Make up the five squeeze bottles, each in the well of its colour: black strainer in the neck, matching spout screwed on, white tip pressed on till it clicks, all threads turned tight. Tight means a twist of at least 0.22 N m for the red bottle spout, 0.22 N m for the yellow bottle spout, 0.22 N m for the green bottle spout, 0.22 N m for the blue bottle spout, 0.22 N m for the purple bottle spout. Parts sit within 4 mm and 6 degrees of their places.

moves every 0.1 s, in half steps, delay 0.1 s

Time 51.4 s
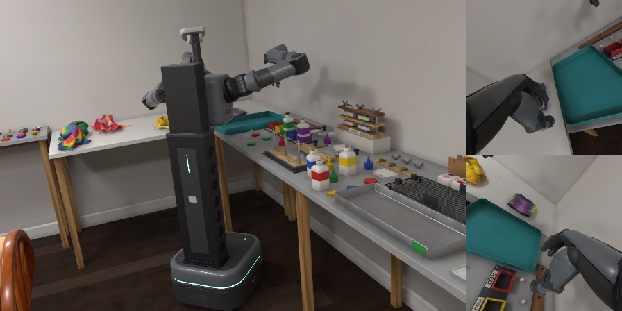C517 R559599906501600500496500600066t517505624i527588625m506588625r487541567e571561793 L458601958500600499414499448031t517477624i526429625m506430624r487460567e372605914

B499500414
B499500414
B499500414
B500500414
B500500415
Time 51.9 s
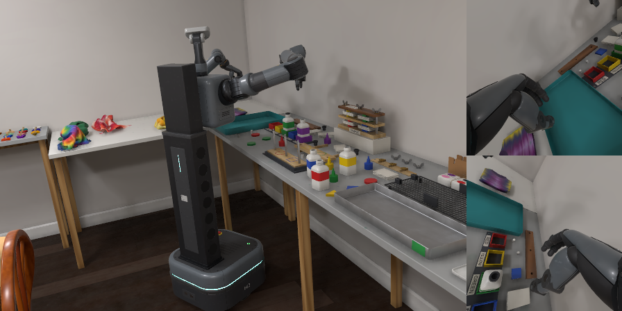C517 R582599868501600500524500597066t517505624i527588625m506588625r487541567e563561761 L499601948500600499403499475031t517477624i526429625m506430624r487460567e400605929

B499500418
B499500421
B499500424
B500500428
B500500433
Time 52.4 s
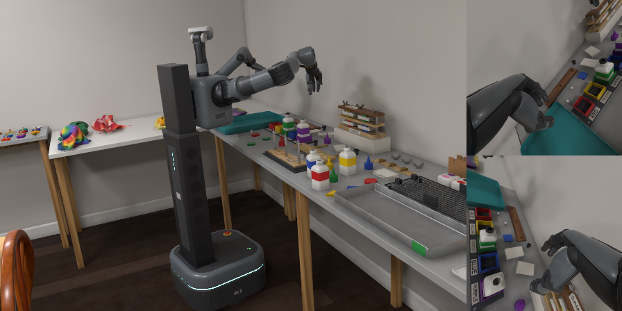C517 R593599821501600500554500584066t517505624i527588625m506588625r487541567e538561722 L540600922499600499400499507031t517477624i526429625m506430624r487460567e444605936

B499500438
B499500443
R498498501 L496498502 B500500450
B500500456
B499500464
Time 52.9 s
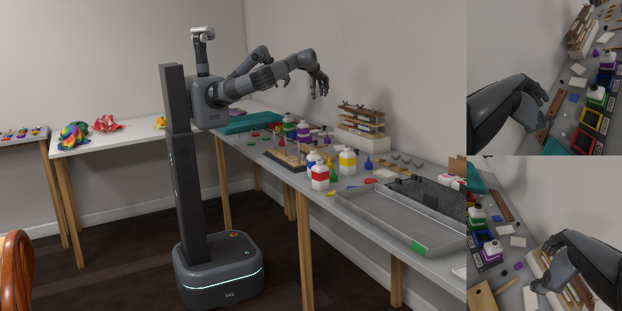C517 R593599792501600499569500573066t517505624i527588625m506588625r487541567e522561707 L560600902499600500403499525031t517477624i526429625m506430624r487460567e466605933

R499500503 B499500471
B500500479
R499498503 B500500486
R502500504 L499500503 B500500493
hold
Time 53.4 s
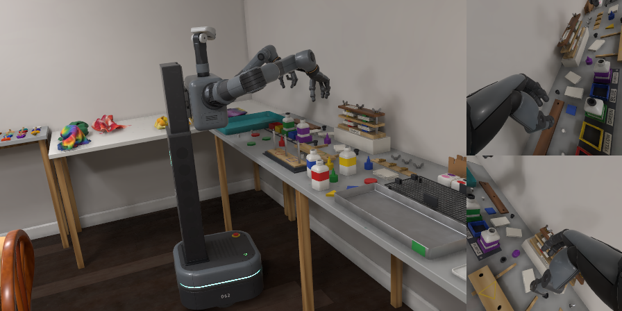C517 R591599780501600499575500566066t517505624i527588625m506588625r487541567e511561699 L567600891499600500406499534031t517477624i526429625m506430624r487460567e478605930

hold
L498500501
hold
hold
R503510488t500502500m500498500 L507508486500496500500t500501500i500499500m500499500
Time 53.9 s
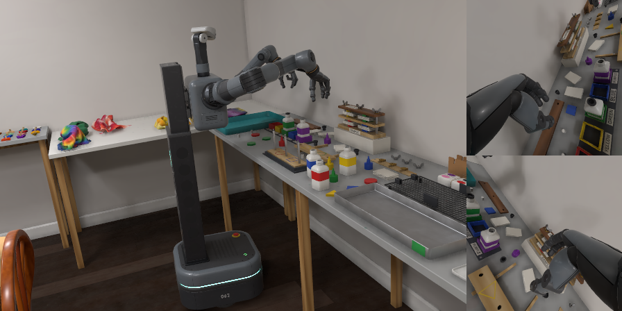C517 R591599780501600499575500566066t517505624i527588625m506588625r487541567e511561699 L567600892499600499406499534031t517477624i526429625m506430624r487460567e478605930

R505522472500498500500t500508500i499494500m500493500 L514518468500492500500t500506500i501494500m500494500
R508544444500496500500t500512500i499489500m500488500 L527532436500486500500
R513562420500496500500t500512500m500488500 L537546410500480500500
R517576403500494500500t500511500i499489500m500489500 L543554394502476499500
R519580398501494502500i499494500 L546558391502474499500
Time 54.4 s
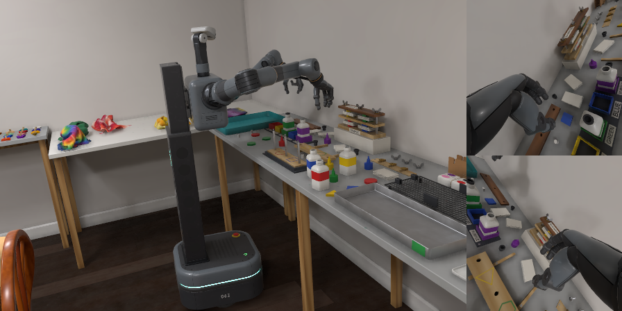C517 R593609767501600499573500568044t517517624i526578625m506576625r487541567e506562696 L573609877499600499402499522042t517482624i526423625m506424624r487460567e484607927

R519580398501494502500t500502500i499494500 L548560390500474500500
R518580401500494500500t500502500 L548560390499474498500
R518582401500494500500i500496499m500497499 L547560388499474498500
R517582399500494500500t500501500i500499500m500499500 L547560388499474498500
R517580399500494500500t500501500 L547560388500474500500
